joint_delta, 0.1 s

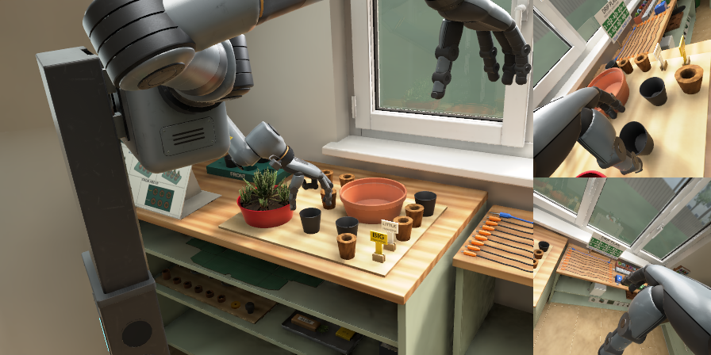R joints 87 146 -72 136 113 -60 12, 383 -449 1324, 0 0 -100, 100 0 0, 96, tips 17 -13 122, 29 106 123, 6 107 125, -18 107 121. L joints 37 66 -92 122 -4 -51 93, 424 133 894, -1 -1 -100, -97 23 1, 78, tips 17 1 124, 28 -94 125, 6 -93 124, -13 -40 67. Torso joints 807. Base. Camera -189 -998 1520, 37 84 -39, 89 -44 -10

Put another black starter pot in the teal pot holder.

Rt500500500i500500500m500500500r500500500 L482477501462479514508492t500496500i500505500m500505500r500500499 B500500500
